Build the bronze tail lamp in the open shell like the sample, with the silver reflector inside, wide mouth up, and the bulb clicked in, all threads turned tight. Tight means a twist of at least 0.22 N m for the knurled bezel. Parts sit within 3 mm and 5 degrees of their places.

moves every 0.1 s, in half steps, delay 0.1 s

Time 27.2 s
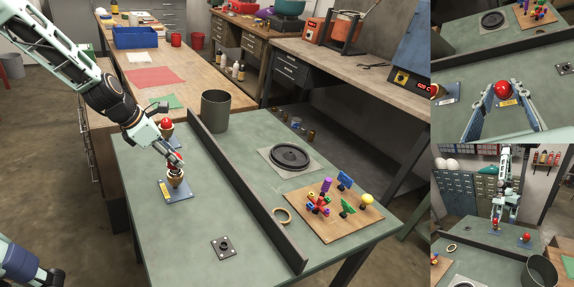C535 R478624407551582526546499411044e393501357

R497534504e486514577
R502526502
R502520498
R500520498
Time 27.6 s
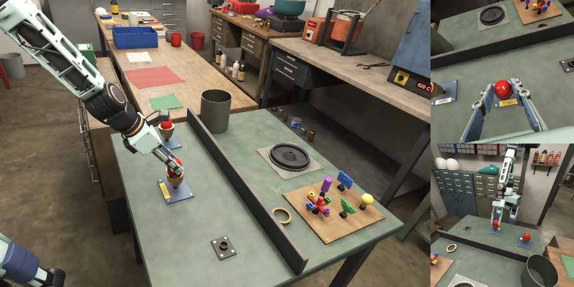C535 R478630407550582527546500411044e391504371

R500520498500500500506
hold
hold
hold
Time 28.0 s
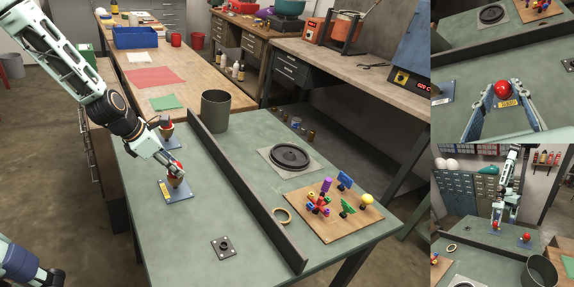C535 R478633407551582527546500411044e390506376

hold
hold
hold
R500500500500500500514
hold
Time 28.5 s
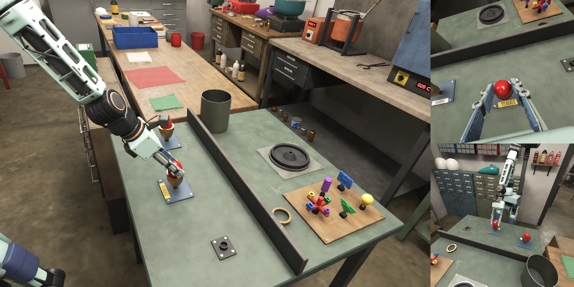C535 R478633407551582527546500411044e390506376

hold
hold
hold
hold
R500492500500500500520
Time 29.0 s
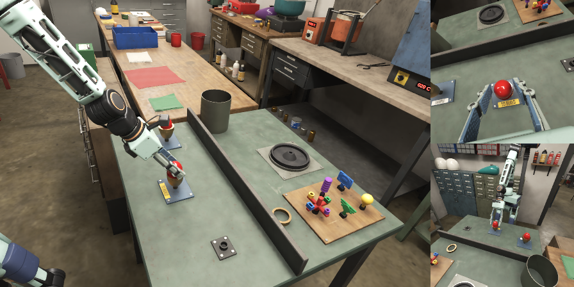C535 R478633407551582527546500411058e390506376

R500480500
R500472500
R500472500
R502472500e498486461
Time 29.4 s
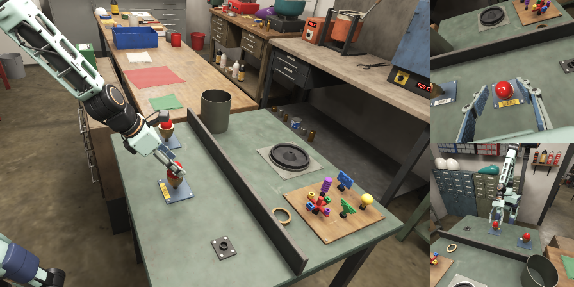C535 R478630407551582527546500411074e390503371

R502474500e486490488
R500476500e476494511
R498476502e471494520
R498474500e470494522
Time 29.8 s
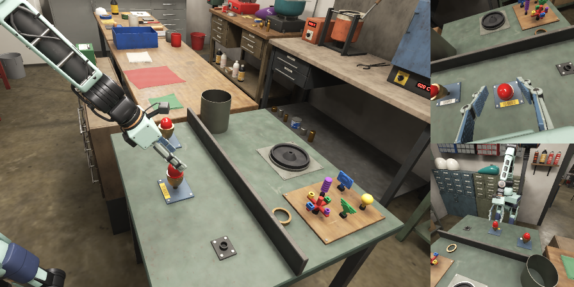C535 R478624407551582527547500411078e387501367

R500474500e471494518
R500482500e480498509
Re493500503
hold
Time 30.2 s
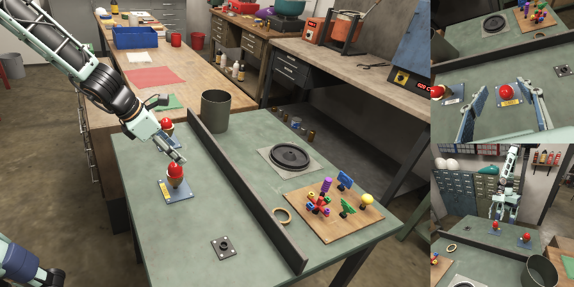C535 R478618407551582527547500411078e381500370

hold
R500500500
hold
B503500501
B513498503
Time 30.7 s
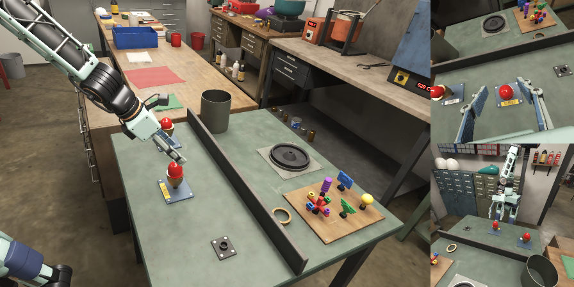C535 R478618407551582527546500411078e381500371

B527496505
B541495508
B552494510
B557493512
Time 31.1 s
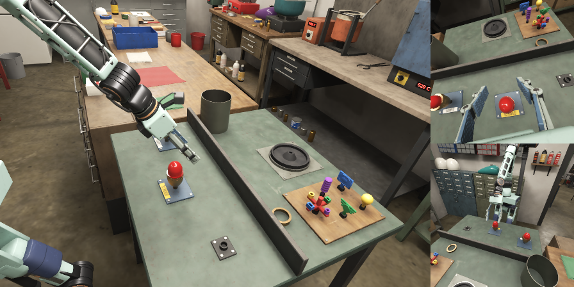C535 R490618411550582528548500412078e391500372

B559492512
B555493511
B547494509
B535496507
